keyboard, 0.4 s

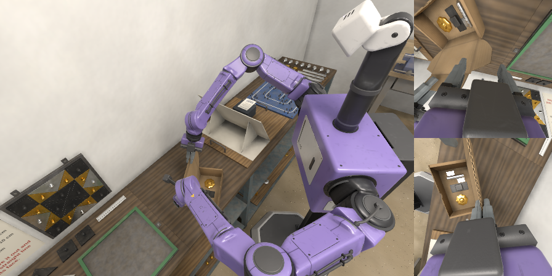R -145 756 598, -25 94 -22, -96 -21 18, 7. L -163 786 430, -24 89 37, -69 11 -71, 73. Base. Camera 976, -6 72 69, 100 9 0

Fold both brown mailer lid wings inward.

R> d9 f2 s2 i2 j11 x2
